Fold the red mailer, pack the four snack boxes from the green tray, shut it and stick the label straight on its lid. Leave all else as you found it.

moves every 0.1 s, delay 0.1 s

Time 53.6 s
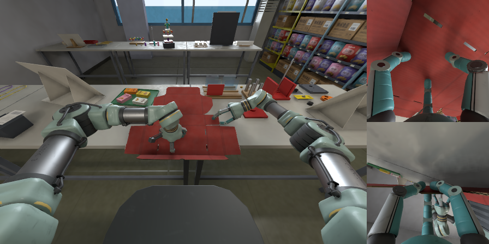C543 R542612385417556501490488401012t500486647i511506647m487507647e598573313 L485619352500595531414484548080t500548647i542476646m459476647e415562324 E500542

R497496495500501498500i495497499 Lm500500499
R497496496499503497500t500504499i497499499m503499499 L499502500500500500500
R495495496496509493500t500513494i487493491m515492492 L499503502493499500500
R492494496493515489500t500520489i478488482m524486484 L498505504486499500500
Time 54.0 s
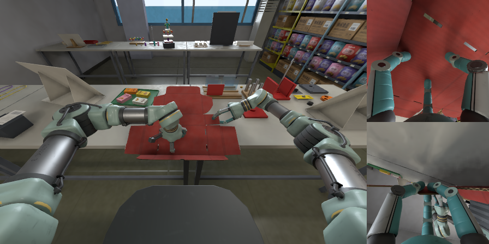C543 R542611383418558503488488401009t500485647i506503646m487507646e601572312 L485619352500595531414484548080t500548647i542476647m459476646e415562324 E500542

R490494497492519486500t500520488i475487479m527484480 L499507505483499500500
R489495498493520484500t500520487i474486477m528485477 L499508505483500500500i500498501m500501501
R485499501495518481500t500523485i471485473m530484474 L499509504484500500500
R481501503497515479500t500525482i469484469m532482470 L498510503485500500500i499498500m499502501
